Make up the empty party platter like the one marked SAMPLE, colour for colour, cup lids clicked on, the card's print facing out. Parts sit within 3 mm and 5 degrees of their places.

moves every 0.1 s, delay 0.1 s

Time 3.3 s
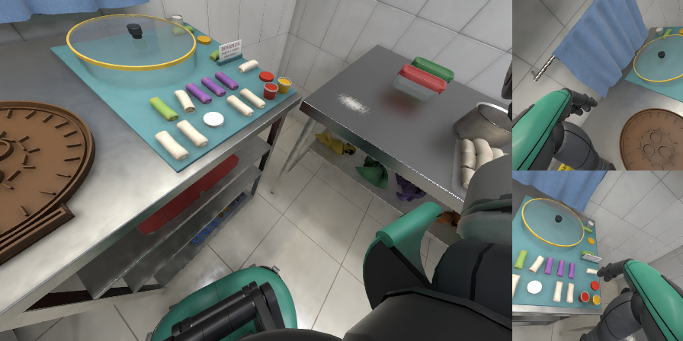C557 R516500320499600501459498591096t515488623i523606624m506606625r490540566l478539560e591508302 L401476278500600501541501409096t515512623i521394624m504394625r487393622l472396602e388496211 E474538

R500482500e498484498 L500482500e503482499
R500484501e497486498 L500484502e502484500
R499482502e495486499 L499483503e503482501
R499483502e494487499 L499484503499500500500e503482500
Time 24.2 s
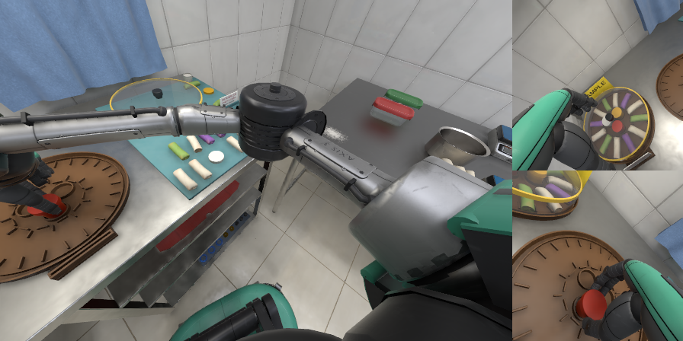C552 R405585290500600500409500542038t515519624i524573625m506573625r490542556l478541551e509539306 L366521230499600500571500429096t515512623i521394624m504394625r487393622l472396602e395532153 E474538

R500502500t500499500i500502500
Rt500499500i500502500m500502500
Rt500498500i500503500m500503500
hold
hold
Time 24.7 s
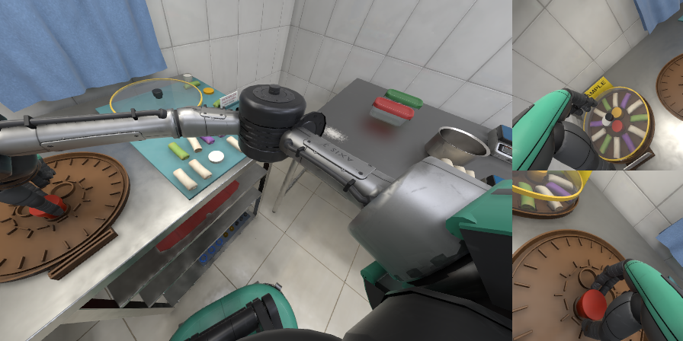C552 R405586290500600500409500542043t515517625i524575625m506575626r490542556l478541551e509539306 L366521230499600500571500429096t515512623i521394624m504394625r487393622l472396602e395532153 E474538

R500499500m500501500r500500503l500500503
R500497500r500499504l500499503
R500490500r500498507l500500504
R501482501l501499504
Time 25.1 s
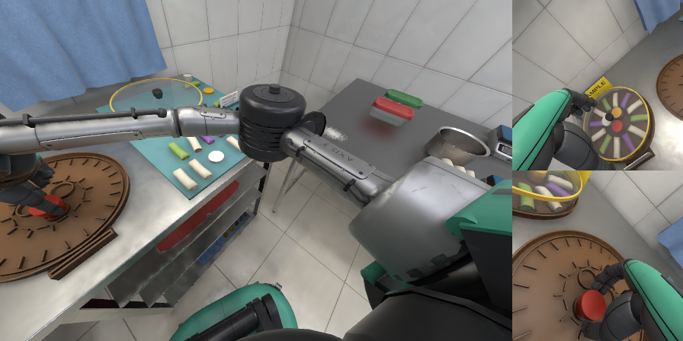C552 R404585290500600500409500542046t515516624i524577625m506577626r490541560l478541554e509539306 L366521230499600500571500429096t515512623i521394624m504394625r487393622l472396602e395532153 E474538

R506480507r500499505l500500503e505483505
R511482515500501500500t500503500i500497500m500497500r500500503l501499504e512479510
R519488527t500509500i500491500m500491500e521486514
R526494538499502500500t500512500i500488500m500487500e529496517
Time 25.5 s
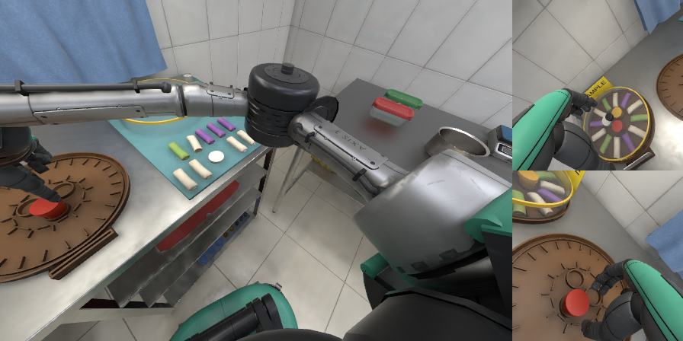C552 R408577295500600501410499543043t515517625i524575626m506576626r490540566l479540559e512533308 L366522230499600500571500429096t515512623i521394624m504394625r487393622l472396602e395532153 E474538

R532495546499503500500t500512500i500489500m500489500e536499518
R535497550500503500500t500504500i500494500e538501517
R536495552500503500500t500504500i500497500e537500514
R536495552500504499500t500503499i500497499m500497499e537500511
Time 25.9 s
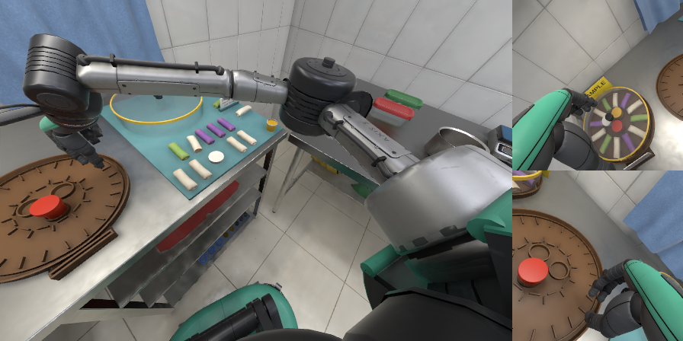C552 R421576315499600500412499547019t515529625i524563626m506563626r490540566l479539560e526532315 L366522230499600500571500429096t515512623i521394624m504394625r487393622l472396602e395532153 E474538

R535494551500504499500t500501500i500499500m500499500e534499508
R535495551500504500500t500501500e532500506
R536496552500504500500m500501500e530500505
R536497553500504500500e527501503
